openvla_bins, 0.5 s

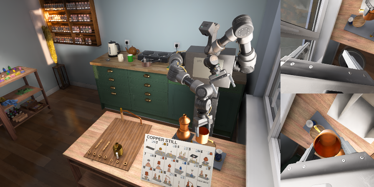R 404 251 1187, 13 91 39, -91 27 -33, 78. L 571 -33 1242, 45 89 1, -74 37 56, 110. Base. Camera 1079, -7 -86 -51

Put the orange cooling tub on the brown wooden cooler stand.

167 150 141 127 126 125 157 128 128 128 128 128 128 255 128 128 128
